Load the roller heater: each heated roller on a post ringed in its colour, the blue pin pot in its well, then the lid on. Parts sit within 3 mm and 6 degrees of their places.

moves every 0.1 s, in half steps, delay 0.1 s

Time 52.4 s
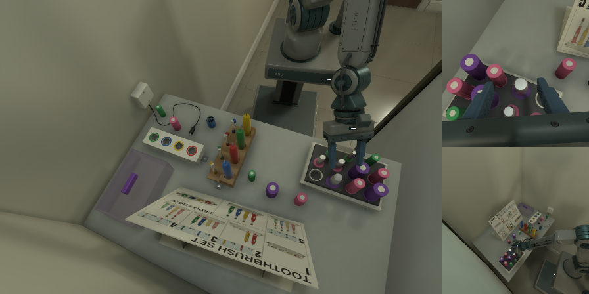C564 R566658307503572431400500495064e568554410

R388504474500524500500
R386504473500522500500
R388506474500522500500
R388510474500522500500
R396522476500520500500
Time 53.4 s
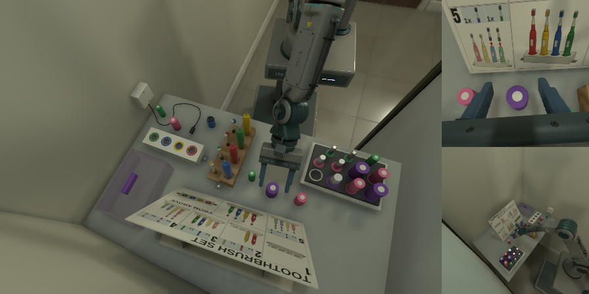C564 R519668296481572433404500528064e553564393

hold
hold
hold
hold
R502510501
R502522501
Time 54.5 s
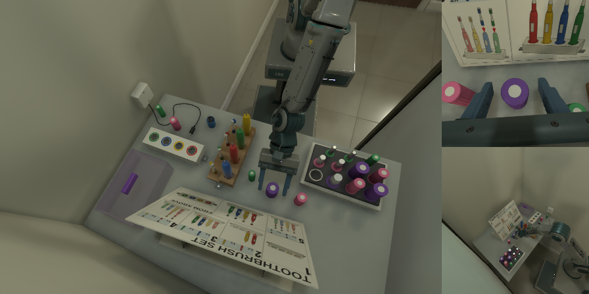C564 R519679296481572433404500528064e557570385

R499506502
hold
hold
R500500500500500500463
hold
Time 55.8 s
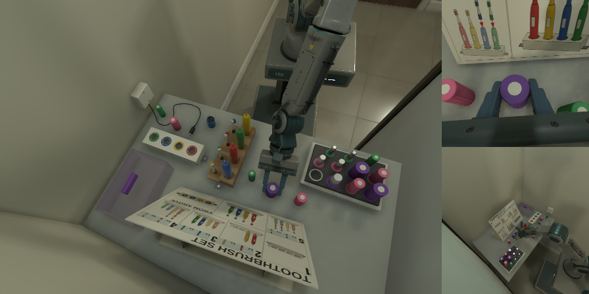C564 R519680296481572433404500528037e558571384

R544428504500480500500
R570426505500472500500
R588438508501468498500
R600450510501466498500
R604458511500464497500
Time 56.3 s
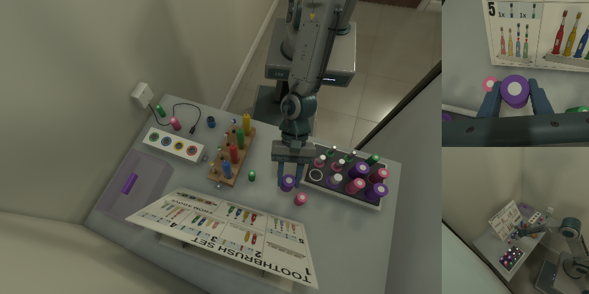C564 R532664297493572431401500511037e550561399

R609464512498462499500
R607466511498464499500
R604474511498468499500e450506515
R593484512500474497500e473506503
R567504508501482498500e498506490
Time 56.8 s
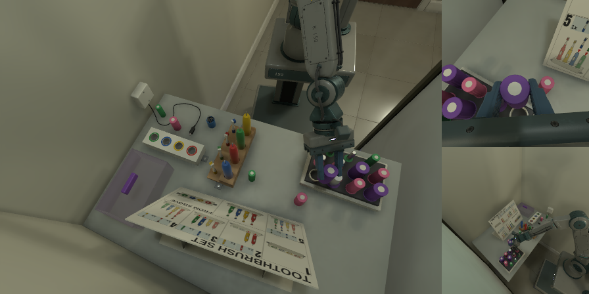C564 R558654300513572432402499480037e536559408

R537516503501490498500e509504487
R514516502e509504489
R504506501500498500500
hold
hold
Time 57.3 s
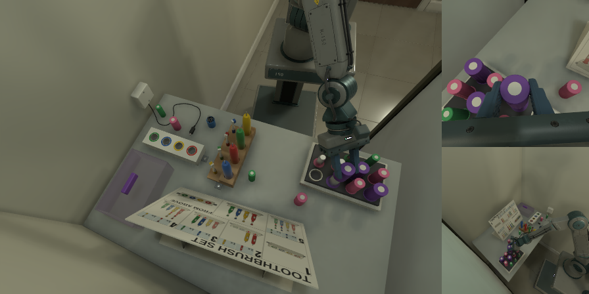C564 R568656301520572434404500471037e537560406

R500512500
R502522501
R502524501
R500522500
R499530502
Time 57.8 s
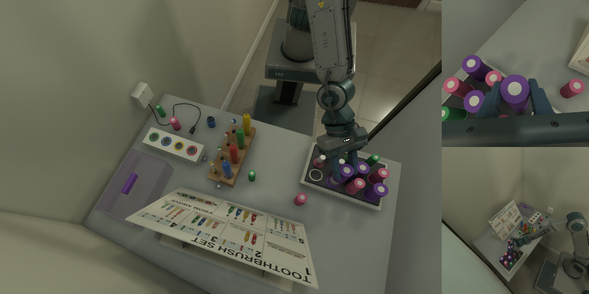C564 R568660301520572434404500471037e541560404

R500540500
R500546500
R499546502
R499534502
R500520500
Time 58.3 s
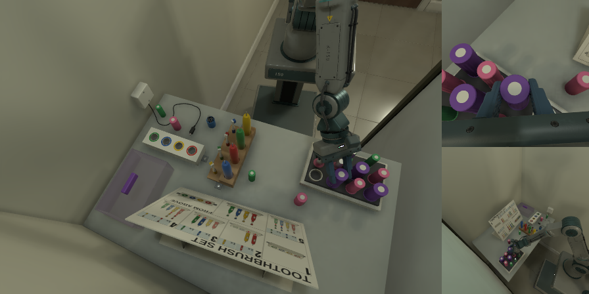C564 R568670301520572434404501471037e551562398

hold
hold
hold
R500502500500500500510
R500502500500500500507
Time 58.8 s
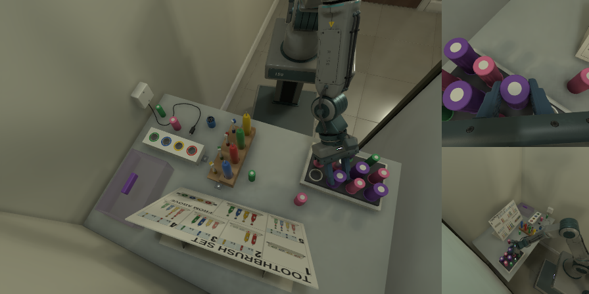C564 R568672301520572433404500471037e553562396

R500502500
hold
R500490500
R500472500
R496442502498504499500
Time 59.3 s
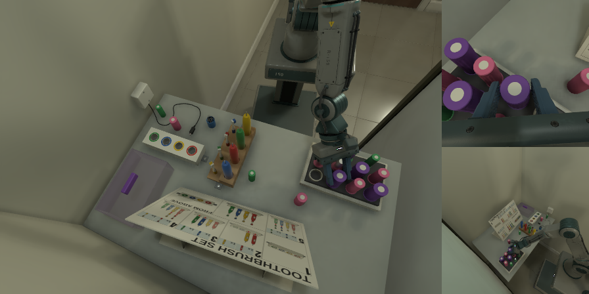C564 R568671301520572434404500471044e552562396

R490410502496506499500
R472396511491512498500
R445400521489516498500
R424420532487520497500
R406438538487522497500
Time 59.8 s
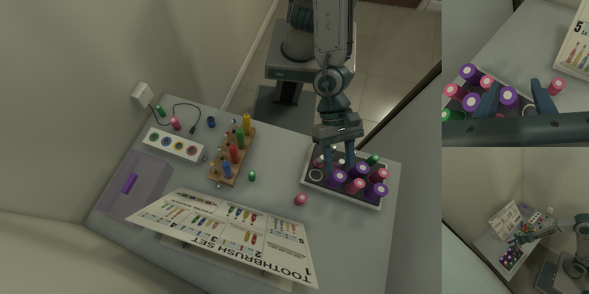C564 R560649304514567427402500481044e547555412

R398452541489524498512
R393464545490524499500
R389474546490526499500
R387480548492528501500
R386486549493530502500
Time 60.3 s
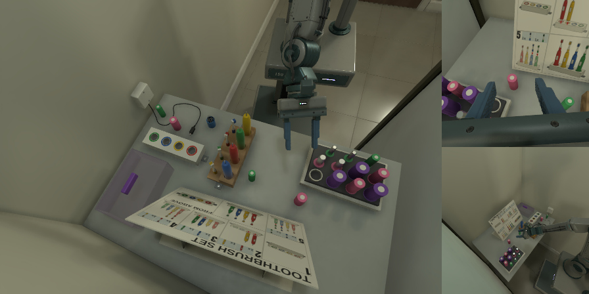C564 R533639316498559420400501502056e551549428

R385490551493530502500
R385494551494530500500
R386496552496530502500
R386498552499532502500
R386500552500532500500
